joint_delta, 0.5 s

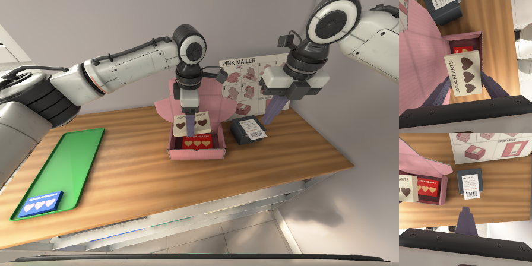R joints 91 47 -72 105 89 -104 58, 472 -220 1062, 14 0 -99, 0 -100 0, 0. L joints 89 13 -78 82 80 -102 -18, 509 35 1012, 11 5 -99, -99 -7 -11, 88. Torso joints 388. Base. Head 0 48. Camera 149 0 1355, 67 0 -74, 0 -100 0

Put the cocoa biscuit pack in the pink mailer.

R499502500502500501500500 L436399399385411563471491 T501 B500500500 E500500
